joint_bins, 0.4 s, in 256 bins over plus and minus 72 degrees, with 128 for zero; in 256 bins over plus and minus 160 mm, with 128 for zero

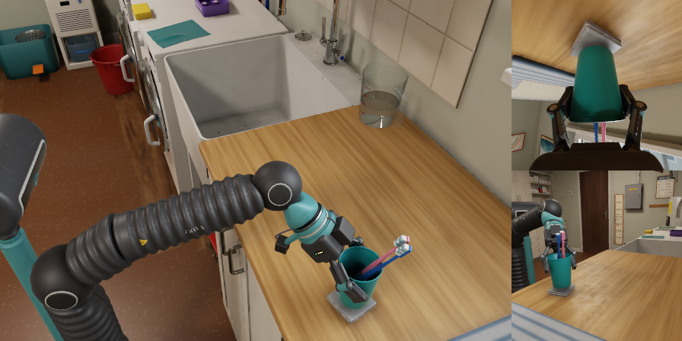R joints 10 -8 83 -22 67 -147, 533 -160 967, 52 -44 -73, 65 76 0, 71. Torso joints 120. Camera 209 -525 1618, 25 71 -66, 94 -35 -2

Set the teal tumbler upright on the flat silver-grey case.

128 127 131 127 126 130 255 128
